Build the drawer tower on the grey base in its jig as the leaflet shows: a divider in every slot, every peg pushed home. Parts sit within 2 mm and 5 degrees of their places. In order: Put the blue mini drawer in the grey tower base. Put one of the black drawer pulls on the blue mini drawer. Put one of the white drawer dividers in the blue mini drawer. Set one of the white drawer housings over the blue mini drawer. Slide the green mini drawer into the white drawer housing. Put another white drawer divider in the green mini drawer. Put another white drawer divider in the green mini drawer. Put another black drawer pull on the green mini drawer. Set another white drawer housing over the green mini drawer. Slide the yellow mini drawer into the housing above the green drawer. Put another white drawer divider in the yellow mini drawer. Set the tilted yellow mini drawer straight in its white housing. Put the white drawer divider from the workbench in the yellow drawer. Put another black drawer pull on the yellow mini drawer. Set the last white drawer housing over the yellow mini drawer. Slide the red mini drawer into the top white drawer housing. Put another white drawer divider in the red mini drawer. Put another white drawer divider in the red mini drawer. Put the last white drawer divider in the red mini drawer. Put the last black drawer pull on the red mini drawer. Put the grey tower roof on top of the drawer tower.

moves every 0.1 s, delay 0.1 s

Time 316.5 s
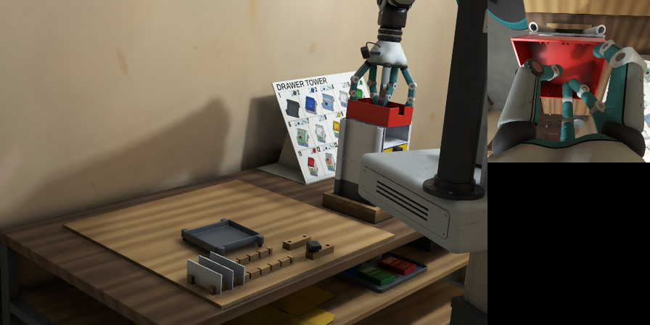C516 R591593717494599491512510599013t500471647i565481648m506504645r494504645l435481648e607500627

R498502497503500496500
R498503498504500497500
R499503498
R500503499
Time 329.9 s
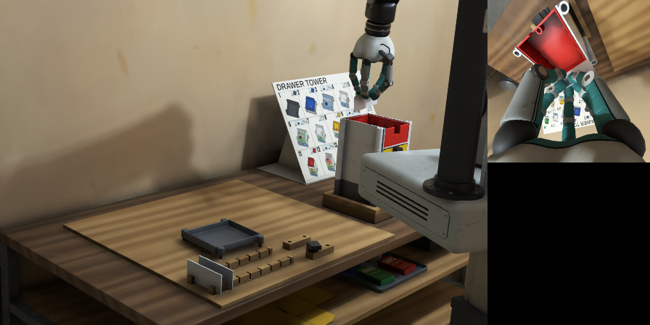C516 R583588716497599516429487569014t500480646i510496647m507511649r493511649l489496646e604488613

R502507500
hold
R500499499
hold
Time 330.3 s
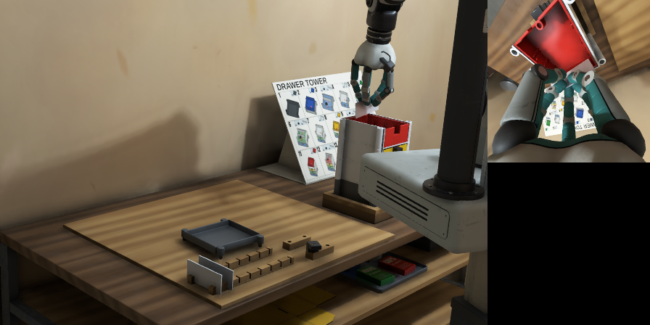C516 R584592717497599517429486569014t500480646i510496647m507511649r493511649l489496646e604490615

hold
hold
R501500499
R501502500
R501504500499500501500
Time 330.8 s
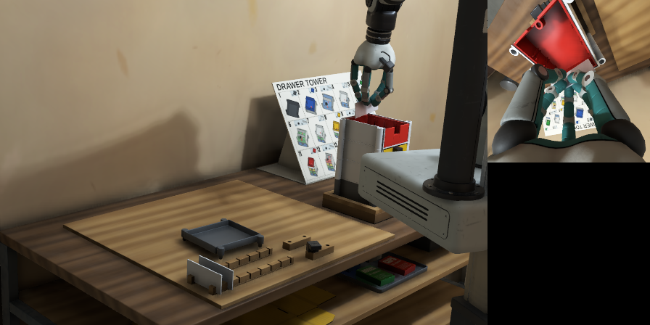C516 R583592718497598517429486569014t500480646i510496647m507511649r493511649l489496646e604490615

R500505500
R500504499
R499502497
R498500496
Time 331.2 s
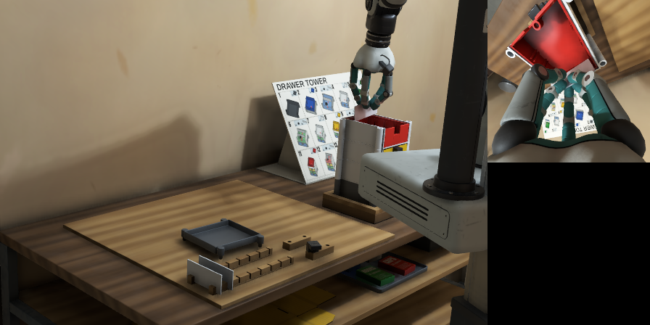C516 R583594718496599516429486569014t500480646i510496647m507511649r493511649l489496646e604491616

R500501498498500502500
R502503501496500504500
R504504502496500505500
R504503502496499504500
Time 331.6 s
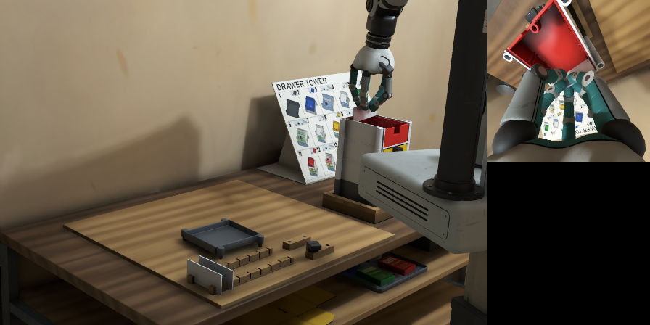C516 R583595717494599513430486570014t500480646i510496647m507511649r493511649l489496646e604492618

R503503501497499503500
R502505500
R501505499
R501504499
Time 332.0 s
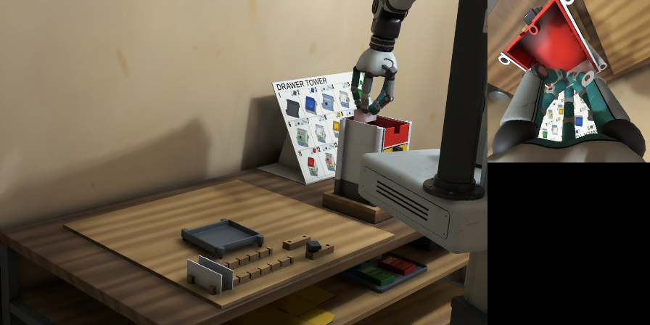C516 R584598718489599509429486570015t500480646i511496647m507511649r493511649l489496646e605494621

R501504499
R501504499
R501505499
R501505499
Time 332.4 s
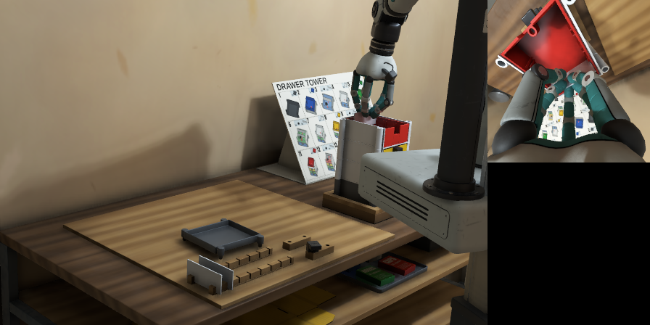C516 R584600718489599509429486570015t500480646i510496647m507511649r493511649l489496646e605495621

R501505499
R501505499
R501505499
R500504499
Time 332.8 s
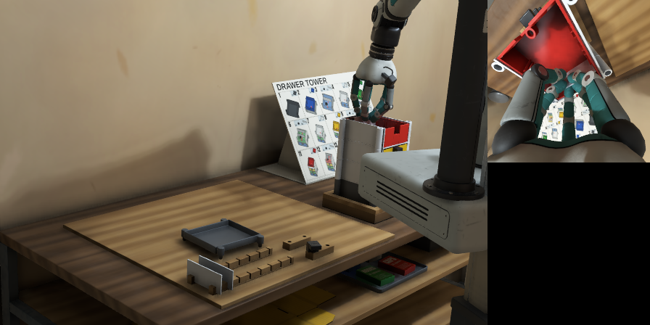C516 R584603718489599509429486570015t500480646i510496647m507511649r493511649l489496646e605495622

R500504499
R501504499
R501505499
hold
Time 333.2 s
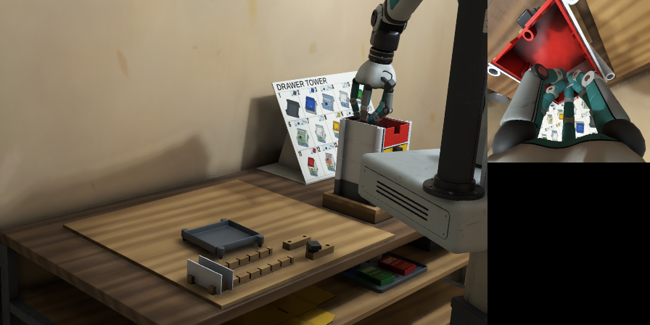C516 R584605718489599509429486570015t500480646i510496647m507511649r493511649l489496646e605496623

hold
hold
Ri501500500m498496498r502496498l499500501
Ri501500500m499499499r501499499l499500500
Rm500501500r500501500
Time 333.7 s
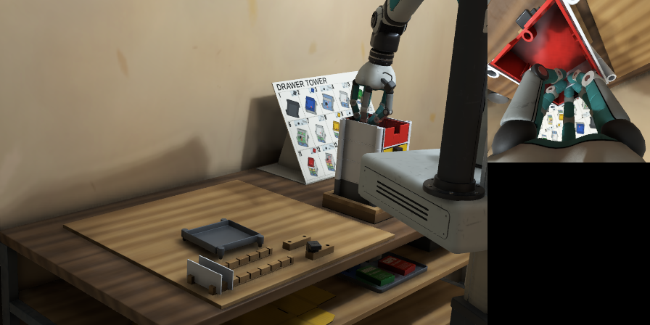C516 R584606718489599509429486570015t500480646i511496647m507511649r493511649l489496646e605496623

R501499499t500499500m501501500
R501490499t500498500i501501500m501501500r499501500l499501500
R500479498t500498500i502500500l498500500
R496467491500496500500t500496500i504499500m502503500r497503500l496499500
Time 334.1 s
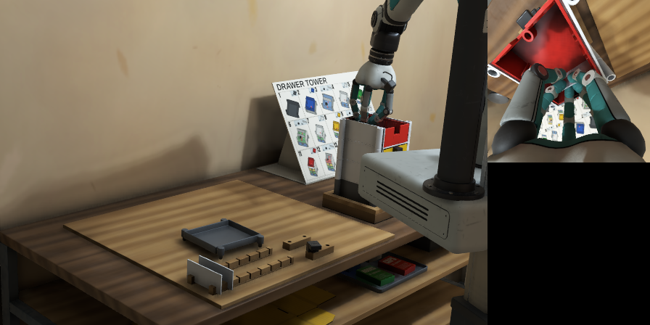C516 R584604718489599509429486570018t500479646i511496647m508513649r492513649l489496646e605496622

R491463482500491499500t500498500i505499500m503503499r497503499l495499500
R484475469499488499500r498502499
R479492458499487499500t500501500i505499500m502502499r498502499l496499500
R476500453499487499500t500502500m503502499r498503499l497499501
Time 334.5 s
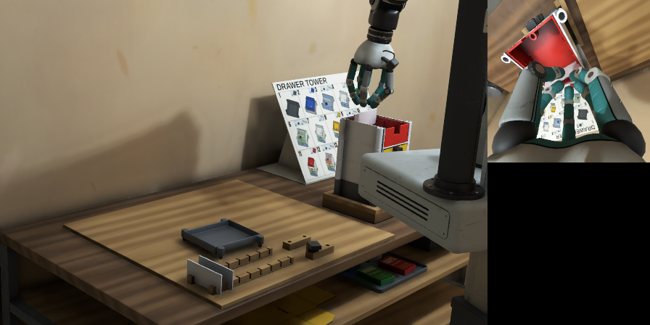C516 R580591710489599507422487561024t500476646i515495646m510515648r490515648l484495646e605489614

R475501453499486499500t500503500r498502499l497499501
R475503454499486499500m501501499
R475506455499487499500
R474508456499487499500
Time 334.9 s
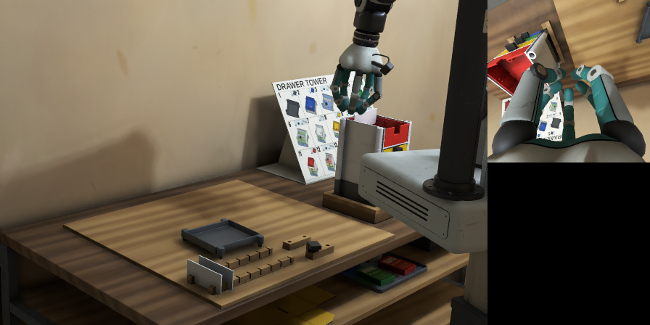C516 R568592689490599505410489543026t500479646i519494646m512517647r488517647l481494647e602481601

R472510457499486499500r500499500
R471513458499486499500
R471515459499486499500
R472516460499487499500
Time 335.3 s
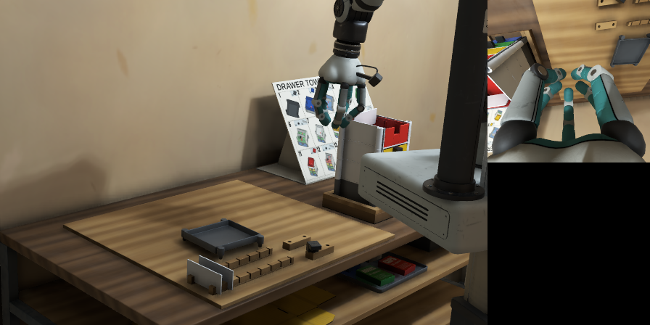C516 R555597670492600502403491523025t500479646i519494646m512517646r487517647l481494647e599478593

R471516460500487500500
R471516460500486500500
R471516460499486499500
R471517461499487499500
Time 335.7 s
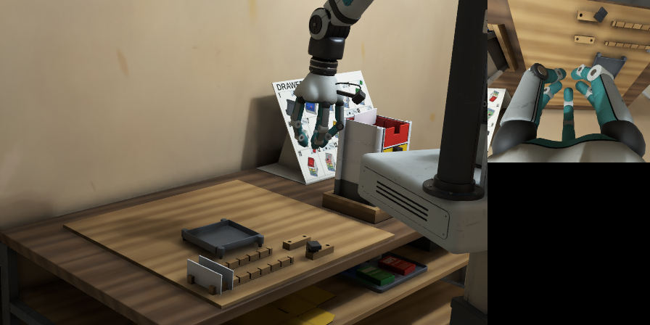C516 R542605652493600500400493503025t500479646i519494646m512517646r488516647l481494647e594478589

R471517461500487499500
R472516460500486500500
R471516460500486500500
R471517460500487499500
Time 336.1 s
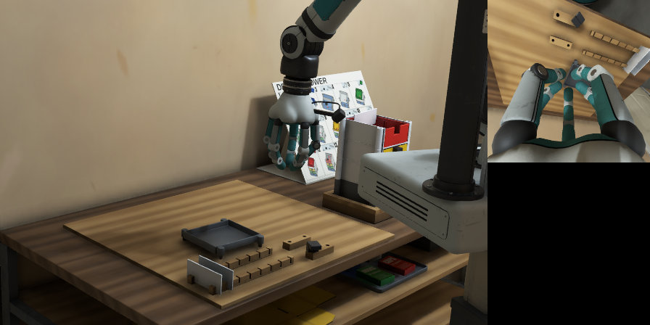C516 R528613634496600499402496481025t500479646i519494646m512517646r488516647l481494647e587479587

R471516461500487500500
R471516461500486500500
R471516460500486500500
R471517460500487499500
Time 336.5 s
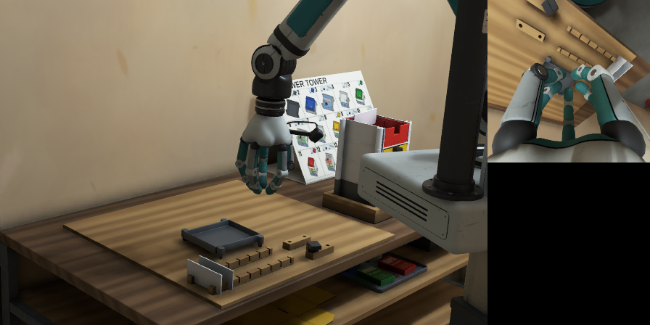C516 R515621617498600499408497461025t500479646i519494646m512517646r488516647l481494647e576483583

R471517460500487499500
R471516461500486500500
R473517462501487500500
R478520470501489500500
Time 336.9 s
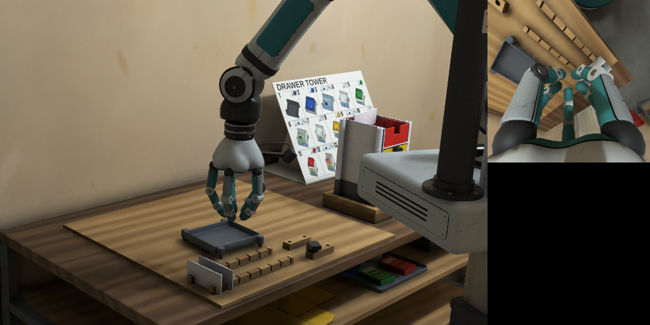C516 R501629599500600499418500443025t500479646i519494646m512517646r488516647l481494647e565488578

R485523479500492500500
R493520489499496501500
R498515496
R501507499500500501500
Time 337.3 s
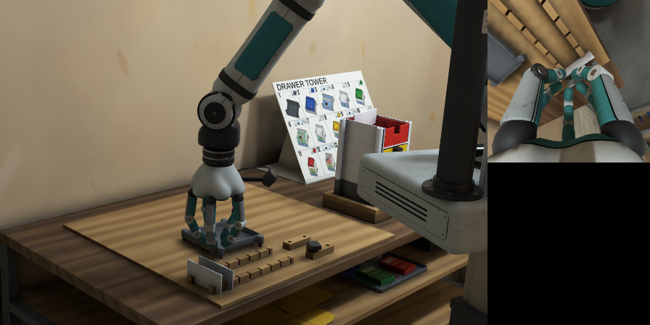C516 R494639589501600500426501433025t500479646i519494646m512517646r488516647l481494647e555495575

R501501499
hold
hold
hold
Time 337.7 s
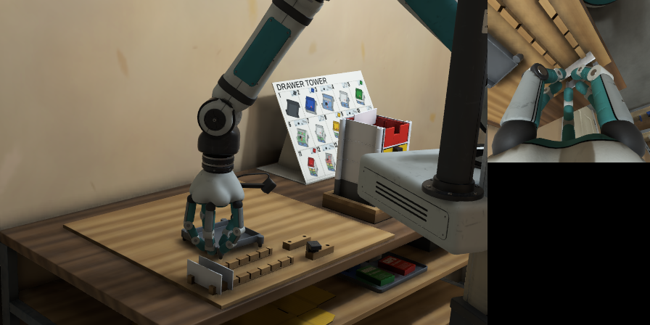C516 R494641588500600500426500433025t500479646i519494646m512517646r488516647l481494647e554496575

R503504498500499500500
R505509496500497500500
R506514495500496500500
R505517495500497500500
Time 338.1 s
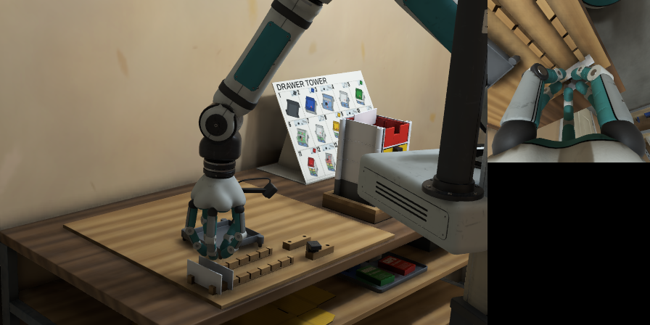C516 R495644587500600500428500431025t500479646i519494646m512517646r488516647l481494647e553497575

R503514497
R502508499500499500500
R501503500
hold
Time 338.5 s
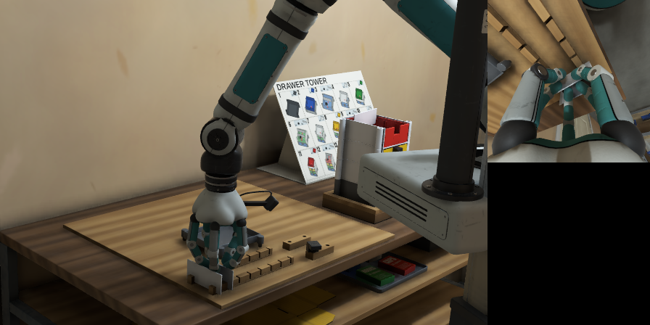C516 R496649586500600500430500429025t500479646i519494646m512517646r488516647l481494647e550501575

R501499500
hold
Ri495502500m497496500r504496500l505502500
hold
Ri495501500m497496500r503496500l505502500
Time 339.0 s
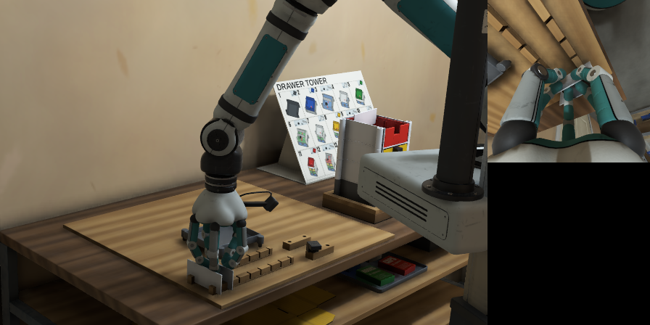C516 R496650586500600500430500429022t500479646i517495647m511515647r489515647l483494647e550501575

Ri495501500m497496500r503496500l505502500
Rm497496500r503496500
Rm497495500r503495500l505502499
Ri497502499l506502498
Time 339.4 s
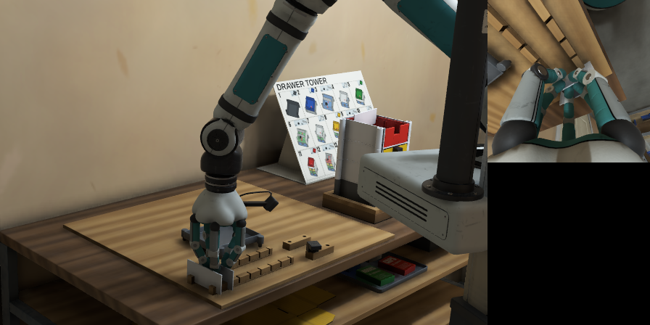C516 R496649586500600500430500429016t500479646i513495647m508512647r492511648l487495648e550501575

Ri496503498m497495499r504493498l506503497
Ri495505497m496494498l506505496
Ri495506497r503494497l503505497
Ri495507496l500506498
hold
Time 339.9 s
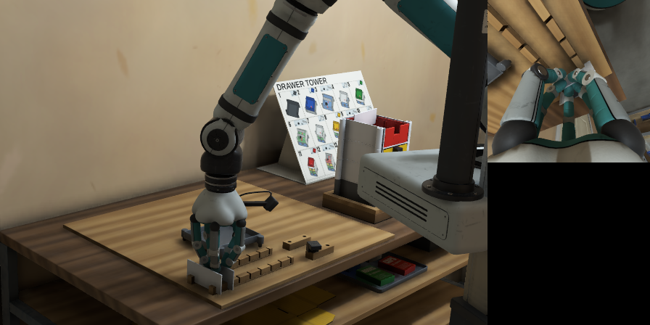C516 R495649586500600500430500429014t500479646i512495647m507510649r493510649l490495647e550501575

hold
R501490500
R501478500
R501463500
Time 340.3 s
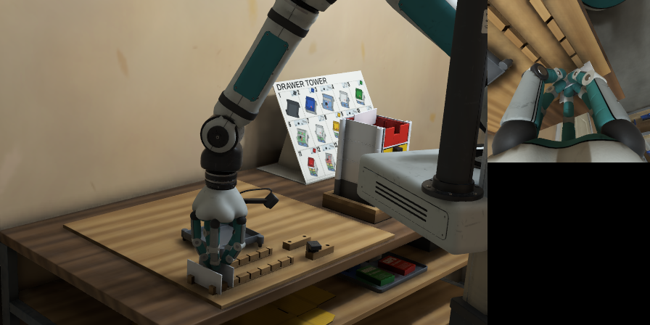C516 R495647586500600500430500429014t500479646i511496647m506510649r492510649l488496647e551500575

R502453501500501500500
R506450505500505501500
R511454512500510501500
R519464523500513501500
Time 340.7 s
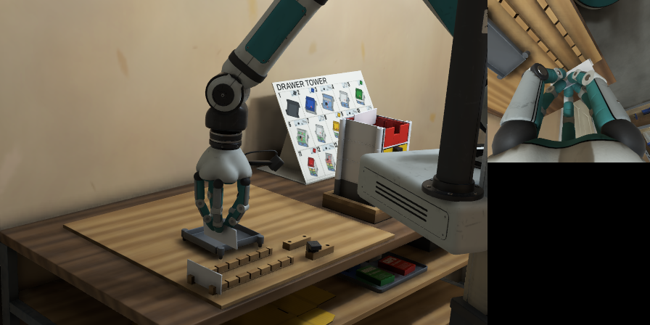C516 R497627588499600500426499433014t500479646i511496646m506510649r492510649l488496647e562489573

R525474533500514501500
R529480538500514501500
R530483539500514501500
R531484539500514501500
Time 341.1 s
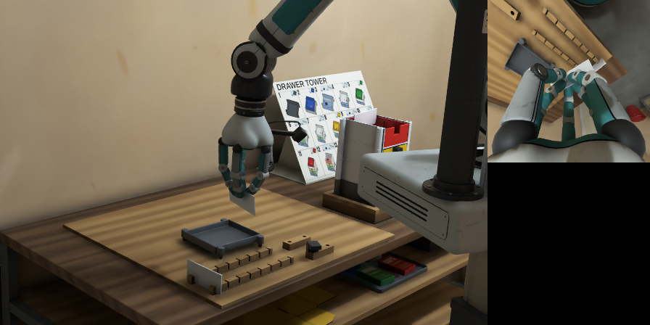C516 R508616603497600500413497450014t500479646i511496646m506510649r492510649l488496647e576481576

R531484539501514501500
R531484539501514501500
R530484539501514501500
R530484538501514501500
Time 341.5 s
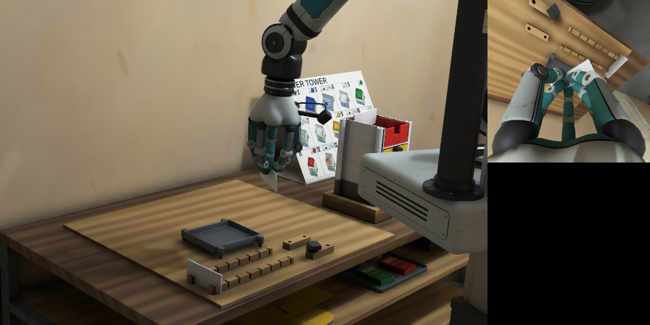C516 R521609621494600501405495471014t500479646i511496646m506510649r492510649l488496647e587477579

R530484538501514501500
R530484539502515501500
R530484539502515501500
R531483539501514501500
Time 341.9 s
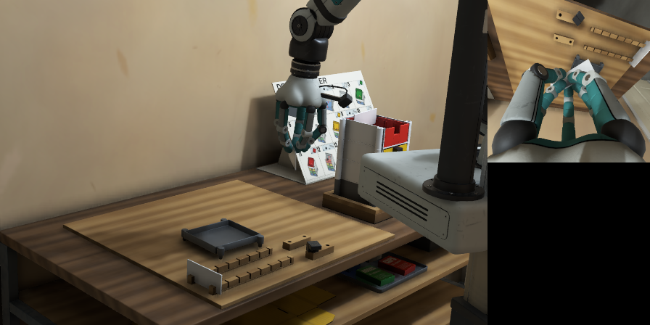C516 R534602639493600504401493493014t500479646i511496646m506510649r492510649l488496647e595475581

R531484539501514501500
R530484539502514500500
R530484538502514500500
R530484539502514501500
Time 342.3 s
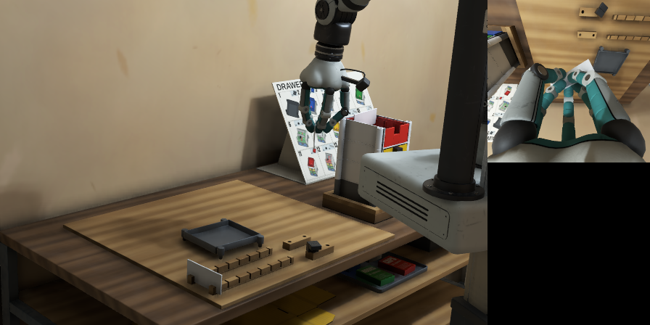C516 R547595657493599507401492514014t500479646i511496646m506510649r492510649l488496647e600475583

R531485539502514501500
R532486539502515500500
R532488539502515500500
R532490539502514501500
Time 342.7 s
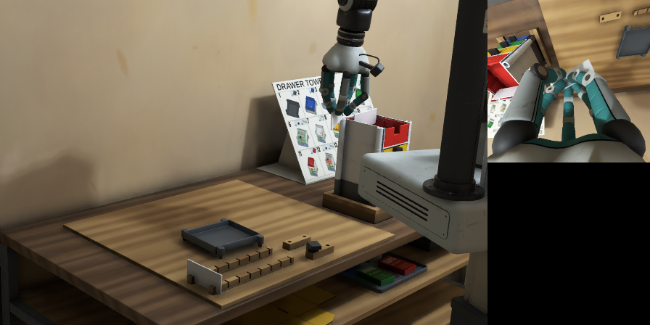C516 R561589675493599511407490536014t500479646i511496646m506510649r492510649l488496647e602476587

R533491539502514501500
R534494538502514500500
R534496538502514500500
R533498539502514500500
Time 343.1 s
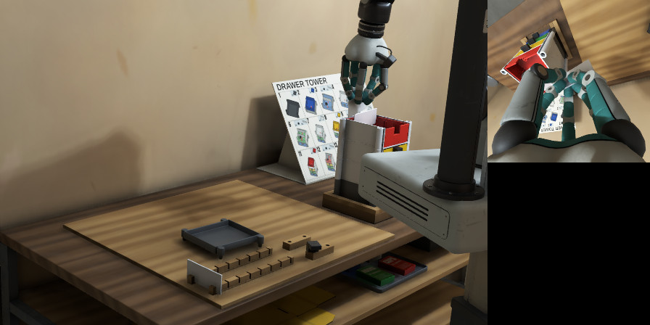C516 R575586693495599514417488555014t500479646i511496646m506510649r492510649l488496647e604478595

R532500537502514500500
R528506531502510500500
R522510524501506500500
R513512514
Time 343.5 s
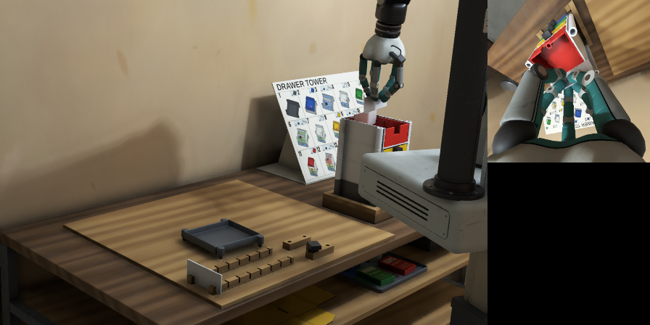C516 R588588708497599516428486568014t500479646i511496646m506510649r492510649l488496647e606483605

R506512505
R502507500
hold
R500499499501500500500
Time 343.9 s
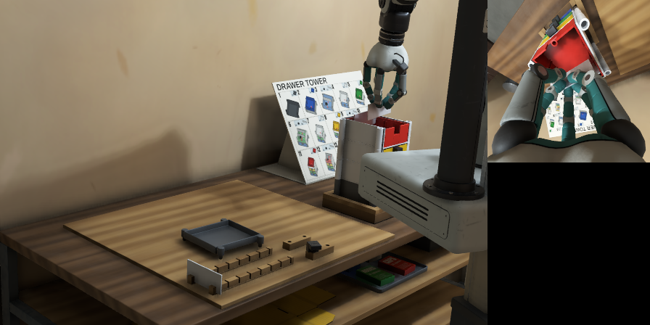C516 R590592711497599517429486569014t500479646i511496646m506510649r492510649l488496647e607486610

hold
hold
hold
R499500500
R497501501501499499500
